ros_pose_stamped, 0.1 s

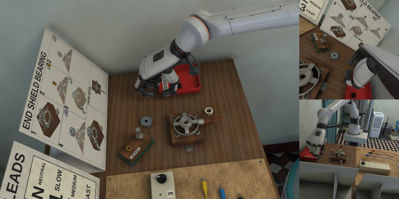R 835 -116 47, 3 1 -100, 100 3 3, 9, tips 24 45 155, 25 89 157, 9 61 105, -14 57 94, -30 56 85. Base. Camera 695 551 835, 16 -63 -76, -99 -9 -14
pose: {position: {x: 0.8350, y: -0.1157, z: 0.0470}, orientation: {x: 0.696, y: 0.717, z: 0.015, w: 0.009}}
gripper: {position: 0.0091}
thumb: {thumb_x: 0.0240, thumb_y: 0.0448, thumb_z: 0.1550}
index: {index_x: 0.0248, index_y: 0.0891, index_z: 0.1572}
middle: {middle_x: 0.0091, middle_y: 0.0613, middle_z: 0.1053}
ring: {ring_x: -0.0136, ring_y: 0.0567, ring_z: 0.0938}
little: {little_x: -0.0301, little_y: 0.0555, little_z: 0.0845}
base: {forward: 0.0000, left: 0.0000, turn_left: 0.000}

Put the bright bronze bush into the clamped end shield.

pose: {position: {x: 0.8345, y: -0.1155, z: 0.0477}, orientation: {x: 0.696, y: 0.718, z: 0.015, w: 0.009}}
gripper: {position: 0.0088}
thumb: {thumb_x: 0.0236, thumb_y: 0.0445, thumb_z: 0.1550}
index: {index_x: 0.0248, index_y: 0.0888, index_z: 0.1570}
middle: {middle_x: 0.0091, middle_y: 0.0615, middle_z: 0.1056}
ring: {ring_x: -0.0137, ring_y: 0.0567, ring_z: 0.0940}
little: {little_x: -0.0306, little_y: 0.0558, little_z: 0.0841}
base: {forward: 0.0104, left: 0.0037, turn_left: -0.001}
